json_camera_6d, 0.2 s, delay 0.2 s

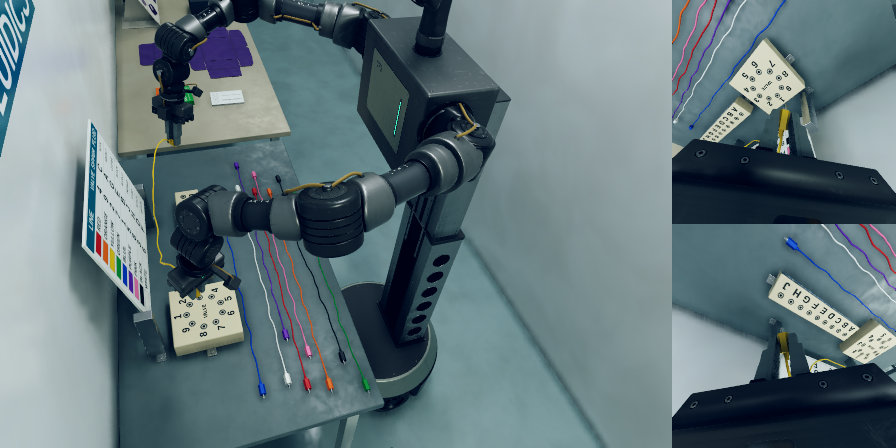R -478 -248 1396, -16 81 57, 89 37 -27, 14. L -309 146 1044, -25 55 80, -62 54 -56, 14. Base. Camera 1155, 8 -68 -73
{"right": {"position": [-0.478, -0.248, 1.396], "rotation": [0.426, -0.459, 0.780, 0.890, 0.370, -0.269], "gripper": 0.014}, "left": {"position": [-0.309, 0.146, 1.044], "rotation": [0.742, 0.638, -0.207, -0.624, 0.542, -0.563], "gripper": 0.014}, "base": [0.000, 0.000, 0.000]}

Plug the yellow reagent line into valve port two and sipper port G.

{"right": {"position": [-0.514, -0.177, 1.365], "rotation": [0.519, -0.105, 0.849, 0.760, 0.512, -0.401], "gripper": 0.000}, "left": {"position": [-0.391, 0.113, 1.106], "rotation": [0.716, 0.686, 0.130, -0.478, 0.617, -0.625], "gripper": 0.000}, "base": [0.000, 0.000, 0.000]}
